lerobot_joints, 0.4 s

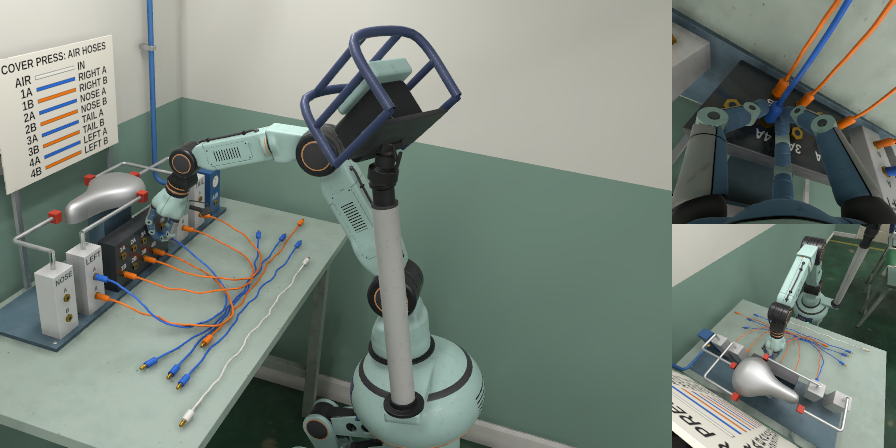R joints -1 16 82 -1 48 -88, 611 5 111, 35 -1 -93, 2 100 0, 10, tips 0 -27 145, 4 0 146, -7 1 147. Torso joints 84. Base. Camera -205 1296 919, 23 -87 -44, -95 -30 10
{"j1.pos": -0.8, "j2.pos": 16.0, "j3.pos": 82.2, "j4.pos": -1.0, "j5.pos": 48.1, "j6.pos": -87.6, "grip.pos": 7, "thumb_x.pos": 0.0, "thumb_y.pos": -27.5, "thumb_z.pos": 145.1, "index_x.pos": 4.5, "index_y.pos": 0.1, "index_z.pos": 145.6, "middle_x.pos": -7.0, "middle_y.pos": 1.3, "middle_z.pos": 147.4, "t1.pos": 84.1, "forward.pos": 0.0, "left.pos": 0.0, "turn_left.pos": 0.0}

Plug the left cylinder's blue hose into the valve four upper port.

{"j1.pos": -0.7, "j2.pos": 16.3, "j3.pos": 81.9, "j4.pos": -1.0, "j5.pos": 48.1, "j6.pos": -87.7, "grip.pos": 13, "thumb_x.pos": 0.0, "thumb_y.pos": -33.6, "thumb_z.pos": 145.1, "index_x.pos": 6.9, "index_y.pos": 3.6, "index_z.pos": 147.0, "middle_x.pos": -7.5, "middle_y.pos": 4.8, "middle_z.pos": 146.3, "t1.pos": 84.0, "forward.pos": 0.0, "left.pos": 0.0, "turn_left.pos": 0.0}
